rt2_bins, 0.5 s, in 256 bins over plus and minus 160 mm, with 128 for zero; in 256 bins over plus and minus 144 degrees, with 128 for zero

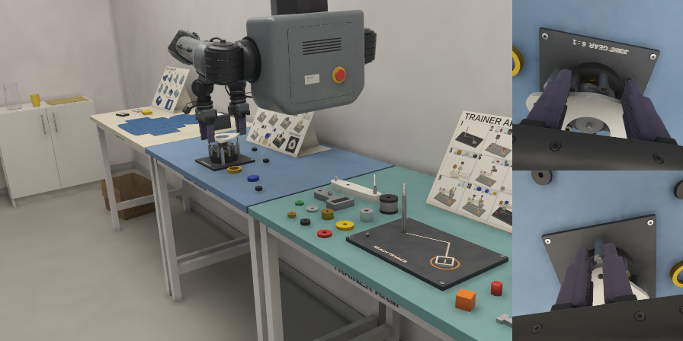R 612 -90 116, 0 -1 -100, -100 0 0, 16. L 612 67 116, 0 1 -100, 100 0 0, 56. Base. Camera -1281 894 601, 84 -46 -30, -50 -86 -7

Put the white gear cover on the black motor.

0 128 128 125 128 128 128 211 129 128 125 128 128 128 103 128 128 128
